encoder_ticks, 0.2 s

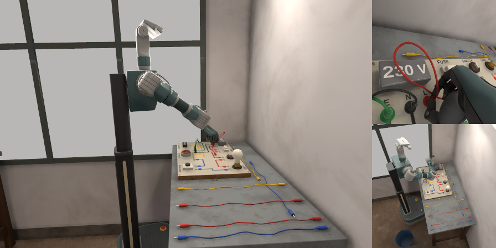R joints 53 -3 -87 72 20 -103 132, 518 112 849, 12 8 -99, 57 -82 1, 2, tips 20 34 107, 19 56 107, 7 45 63, -10 42 56, -22 42 51. Torso joints 788. Base. Camera -75 -1246 1323, 27 94 -22, 96 -28 -2
2652,2014,1060,2870,2277,873,3554,2,20,34,107,19,56,107,7,45,63,-10,42,56,-22,42,51,788,0,0,2048

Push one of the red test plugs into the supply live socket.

2641,2016,1057,2856,2278,889,3555,1,21,59,90,24,33,92,7,45,63,-11,42,57,-22,42,51,787,0,0,2048
